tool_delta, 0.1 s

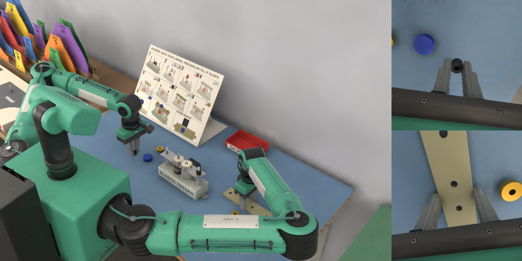R 190 1062 1005, 1 100 0, -69 0 -72, 49. L -237 993 1212, 0 100 0, -69 0 -73, 17. Base. Camera 1924, 0 59 81, 100 0 0

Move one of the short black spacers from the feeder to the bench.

R500500502500500500494 L499501539500500500496 B500500500
